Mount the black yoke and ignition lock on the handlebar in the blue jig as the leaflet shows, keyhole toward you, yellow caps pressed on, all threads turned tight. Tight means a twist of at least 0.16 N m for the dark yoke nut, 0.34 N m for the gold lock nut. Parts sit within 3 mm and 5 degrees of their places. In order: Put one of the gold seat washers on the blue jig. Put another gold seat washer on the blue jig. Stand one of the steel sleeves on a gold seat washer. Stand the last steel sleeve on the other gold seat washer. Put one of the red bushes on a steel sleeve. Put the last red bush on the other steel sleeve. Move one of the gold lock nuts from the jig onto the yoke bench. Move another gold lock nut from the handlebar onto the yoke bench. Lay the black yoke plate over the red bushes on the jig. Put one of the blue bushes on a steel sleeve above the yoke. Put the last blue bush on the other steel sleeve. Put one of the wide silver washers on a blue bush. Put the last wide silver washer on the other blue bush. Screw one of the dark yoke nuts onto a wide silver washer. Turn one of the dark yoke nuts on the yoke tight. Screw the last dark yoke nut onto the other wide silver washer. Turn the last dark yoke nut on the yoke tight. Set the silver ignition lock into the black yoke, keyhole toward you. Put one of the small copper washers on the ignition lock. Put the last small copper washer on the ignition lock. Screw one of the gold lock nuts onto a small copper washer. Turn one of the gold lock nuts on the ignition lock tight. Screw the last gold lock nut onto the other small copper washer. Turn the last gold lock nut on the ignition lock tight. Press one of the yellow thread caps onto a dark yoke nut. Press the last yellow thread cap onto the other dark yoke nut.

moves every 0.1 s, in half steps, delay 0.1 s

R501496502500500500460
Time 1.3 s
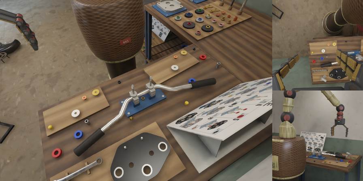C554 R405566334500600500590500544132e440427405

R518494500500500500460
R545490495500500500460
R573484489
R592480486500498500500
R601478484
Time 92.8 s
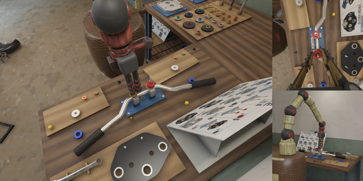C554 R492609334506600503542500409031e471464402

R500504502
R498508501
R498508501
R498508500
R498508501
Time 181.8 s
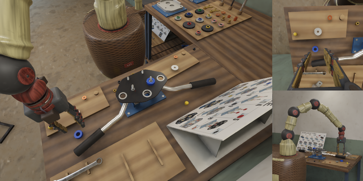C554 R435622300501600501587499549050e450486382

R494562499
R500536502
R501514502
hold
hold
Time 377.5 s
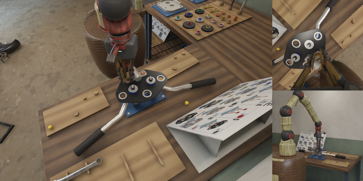C554 R486608345500600500402500520018e469465416

R498496501498502500490
hold
hold
R500498502500502500500
R500498502500504500500
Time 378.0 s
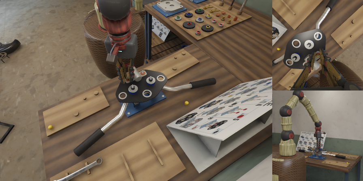C554 R486608345500600500402500521018e469464416

R498498501500512500500
R498498501500542498500
R495498503500576500500
R495496505500596500500
R495496505498600500500
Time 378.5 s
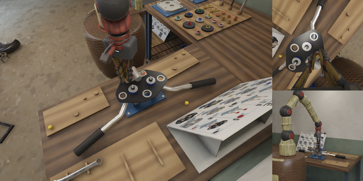C554 R485608345500600500412500547014e469465416

R494496507498600500500
R496496507500594500500
R497496503500562500500
R500496502
hold
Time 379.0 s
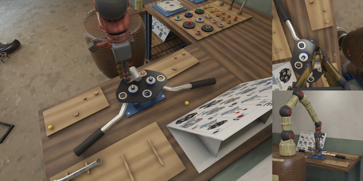C554 R484608346500600500470500595014e469464417

hold
R500498502
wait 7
R500496500500500500510
R500496500500500500504
R500496500498498500500
R500496500498488500500
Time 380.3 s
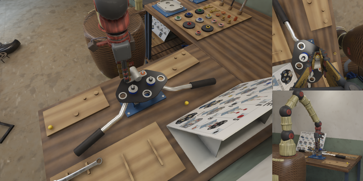C554 R484608346500600500472499596014e469464417

R501496496500458500500
R503498497500424500500
R503498495500406498500
R505498497500402498500
R505496497500402500500
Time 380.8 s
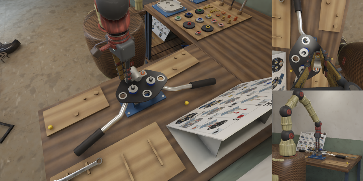C554 R485609345500600500432500573018e469464416

R506498499500408500500
R504498501500440500500
hold
hold
hold
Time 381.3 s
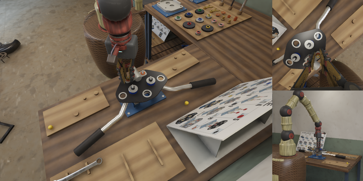C554 R486609345500600500402499521018e469465415

R495496503498536500500
R493496502498574500500
R491498504500592500500
R493498504500588500500
R495498503500556500500
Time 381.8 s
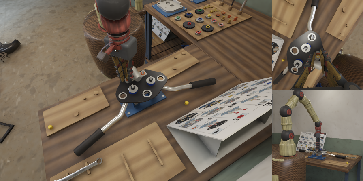C554 R485608345500600500419500558018e469464416

R497496503500522500500
R500496502500504500500
R500498502
hold
R498498501500500500490
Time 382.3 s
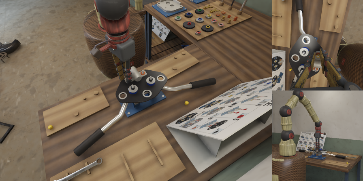C554 R485608345500600500436500577018e469464416

hold
hold
hold
hold
hold
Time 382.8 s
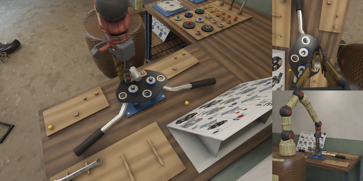C554 R485609345500600500436500577014e469464416

R500496500498504500500
R500496500498516500500
R500496502498530500500
R500496502500536500500
R500496502500538500500
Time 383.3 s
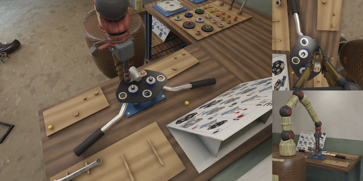C554 R484609346500600500447500585013e469464416

R499496504500540498500
R499496504499538498500
R500496502498524500500
hold
hold
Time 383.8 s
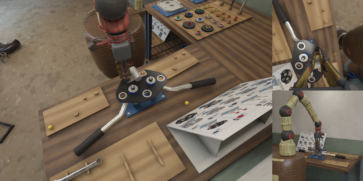C554 R484609346500600500471500596013e469464417

hold
R500496500500502500510
R500496500500500500505
R500496500498496500500
R500496500498488500500
R500496498500458498500
